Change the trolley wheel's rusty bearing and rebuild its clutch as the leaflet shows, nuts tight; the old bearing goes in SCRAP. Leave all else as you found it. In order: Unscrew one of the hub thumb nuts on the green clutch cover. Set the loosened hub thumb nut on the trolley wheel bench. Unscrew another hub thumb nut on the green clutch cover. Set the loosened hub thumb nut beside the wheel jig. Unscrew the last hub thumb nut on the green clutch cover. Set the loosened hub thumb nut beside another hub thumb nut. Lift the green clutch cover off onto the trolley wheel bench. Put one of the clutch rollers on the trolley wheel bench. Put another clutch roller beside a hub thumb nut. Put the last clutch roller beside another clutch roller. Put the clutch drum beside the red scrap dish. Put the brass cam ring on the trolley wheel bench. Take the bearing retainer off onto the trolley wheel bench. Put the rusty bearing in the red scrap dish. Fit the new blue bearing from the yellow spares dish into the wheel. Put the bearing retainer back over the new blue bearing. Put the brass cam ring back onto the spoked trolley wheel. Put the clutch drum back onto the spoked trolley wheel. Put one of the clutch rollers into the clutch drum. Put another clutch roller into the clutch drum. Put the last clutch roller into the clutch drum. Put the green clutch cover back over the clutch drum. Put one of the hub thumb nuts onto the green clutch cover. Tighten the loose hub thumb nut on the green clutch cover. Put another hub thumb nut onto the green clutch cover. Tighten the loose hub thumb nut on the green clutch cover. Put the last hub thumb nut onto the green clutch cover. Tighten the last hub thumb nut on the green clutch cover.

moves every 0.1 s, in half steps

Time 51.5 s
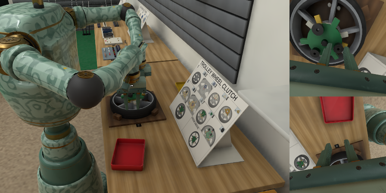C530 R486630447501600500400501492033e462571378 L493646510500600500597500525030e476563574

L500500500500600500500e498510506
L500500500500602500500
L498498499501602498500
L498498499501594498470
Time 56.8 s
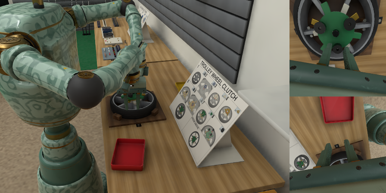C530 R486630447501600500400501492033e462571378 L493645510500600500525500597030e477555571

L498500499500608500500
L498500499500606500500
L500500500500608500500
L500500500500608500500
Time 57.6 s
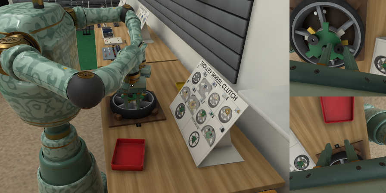C530 R486630447501600500400501492033e462571378 L492646510500600500596500471030e476565575

L500498500500600500470
L500500500500568500500
L500500500500524500500
L498500499500462500500e503486499
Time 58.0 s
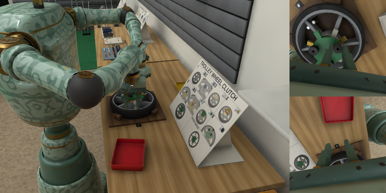C530 R486630447501600500400501492033e462571378 L493646510500600500580500440024e475567576

L498500499500414500500
L498500499500392500500
L499498502500388500500
L497498501500388500500
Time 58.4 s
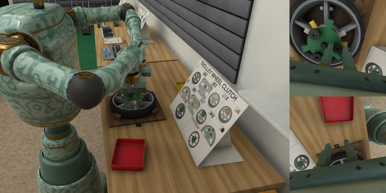C530 R486630447501600500400501492033e462571378 L493645510500600500599500514024e476563575

L498498499500390500500
L498498499500390500500
L497498501499390502500
L497498501499388502500
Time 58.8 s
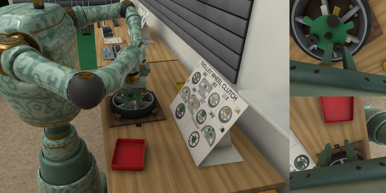C530 R486630447501600500400501492033e462571378 L493645510500600500557500582024e476559573

L497498501500388500500
L497498501500390500500
L496498499500388500500
L496498499500388500500
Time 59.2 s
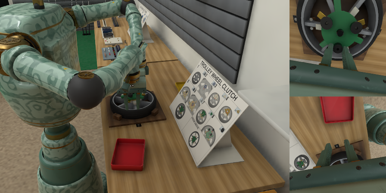C530 R486630447501600500400501492033e462571378 L493645510500600501477499597024e477554570

L496498500500388500500
L496498500498390499500
L496496499498398499500
L496494499499436502500
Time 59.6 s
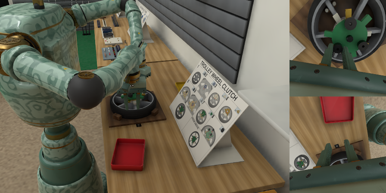C530 R486630447501600500400501492033e462571378 L493645510501600500416500555024e477549568

L496490499499476502500
L498484499
L498482499
L498488499
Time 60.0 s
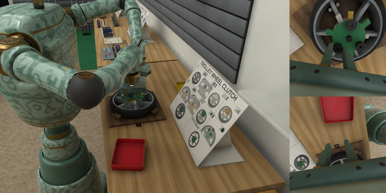C530 R486630447501600500400501492033e462571378 L493642510500600500414500551024e476547568

hold
hold
R496504533500506500500 L500486522500526500500
R491508572499512502500 L501474546500554500500
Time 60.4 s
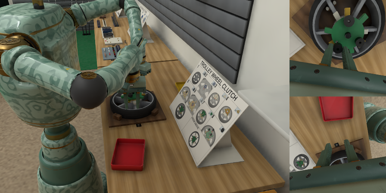C530 R486631451500600500400500495033e463572380 L493640512500600500422500562024e476546570

R488512607499516502500 L502482582500574500500e462520590
R486516628500520500500 L503502613500588500500e446542610
R484518638500522500500e527522569 L506516627500596500500e432548611
R485518636500522500500e523526625 L505524629502598501500
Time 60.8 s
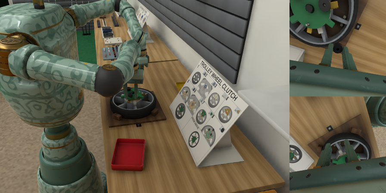C530 R483634478500600501401499510033e472577402 L494641536500600499476501597024e465553591

R487512626498522499500 L506524627503598499500
R486516613500518500500 L503532628503598499500
R491520576503512499500 L506532625501598498500
R495526539501508498500 L505538618500594500500
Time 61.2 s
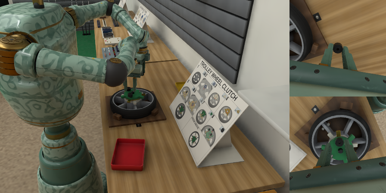C530 R481638498499600499402499522033e474581425 L495648564500600499546501589024e448562607

R499518513 L503560596503584499500
R499506502 L502582570503570499500
R501502498503500499500 L502584538501548498500e512526492
L502570512501528498500
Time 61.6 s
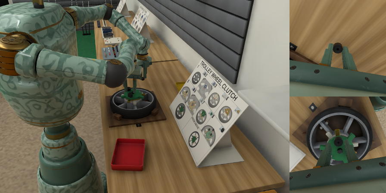C530 R481640499500600500403500523033e473583427 L496664577499600500580501560024e444568609

L501548498
R498498499 L499532497
L501516498
hold
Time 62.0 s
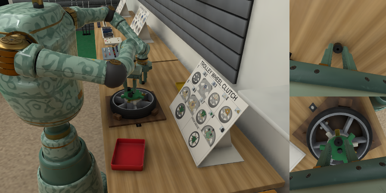C530 R481640499500600500403500523033e473583427 L496669577500600500582500558024e447571608

hold
hold
L500504500500500500510
L500504500498500499508
hold
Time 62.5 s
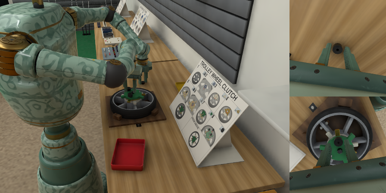C530 R481640499500600500403500523033e473583427 L496670577500600500582500558032e447571608

L499498497500500500500
hold
hold
hold
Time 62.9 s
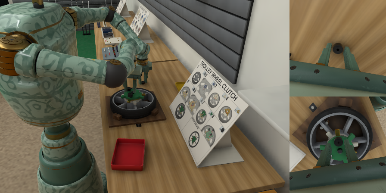C530 R481640499500600500403500523033e473583427 L496670576500600500582500558032e447571608

R497508501
R496518500
R496522500
R498520499
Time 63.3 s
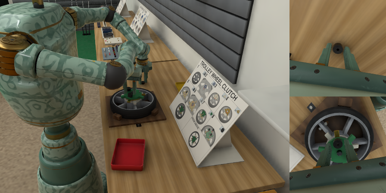C530 R481643499500600500403500523033e472585427 L496670576500600500582500558032e447571608

R500512500
R500504500
hold
hold
R498498499500500500467
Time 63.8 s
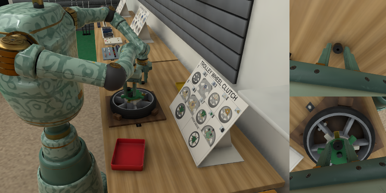C530 R481645499500600500403500523033e472586427 L496670576500600500582500558032e447571608

hold
hold
hold
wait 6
R498498499500456500500
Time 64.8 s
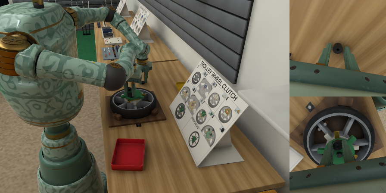C530 R481645499500600500403500523022e472586427 L496670576500600500582500558032e447571608

R498498499500410500500
R498498499500392500500
R498498499500390500500
R497496501501390498500
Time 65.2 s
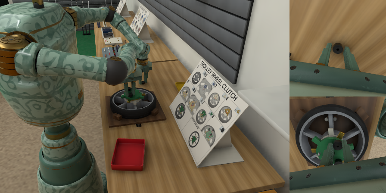C530 R481645499499600500412500452022e474580428 L496670576500600500582500558032e447571608

R497496501501392498500
R497496501501392498500
R497496501501390498500
R497496501503390499500
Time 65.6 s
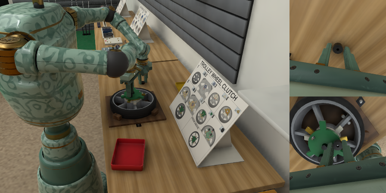C530 R481645499500600500475500403022e474573429 L496670576500600500582500558032e447571608

R497496501502392501500
R497496501502392501500
R497496501503390499500
R497496501503390499500
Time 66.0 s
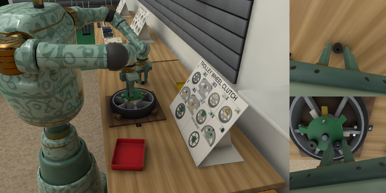C530 R481645499500600500553500415022e475568431 L496670576500600500582500558032e447571608

R497496501503392499500
R497496501502392501500
R498496499502392501500
R498496499502392501500
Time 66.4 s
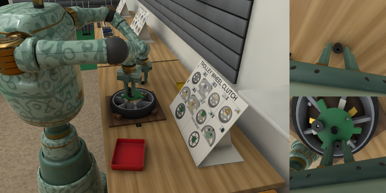C530 R481645499500600500598500480022e475564432 L496670576500600500582500558032e447571608

R498496499503392499500
R497496501503392499500e500490500
R499496502501390498500
R499496502501390498500
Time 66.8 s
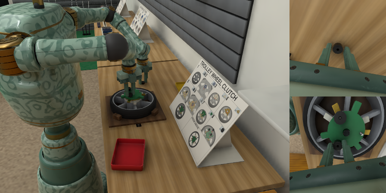C530 R481645499500600500582500557022e475561433 L496670576500600500582500558032e447571608

R499496502501392498500
R499496502501390498500
R499496502503390499500
R499496502503392499500
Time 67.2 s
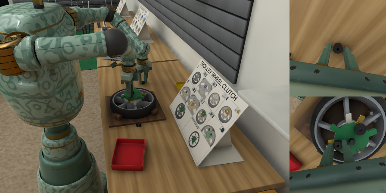C530 R481645499500600499515501599022e474558435 L496670576500600500582500558032e447571608

R499496502503392499500
R499496502503390499500
R499496502503400499510
R499496502503442499508
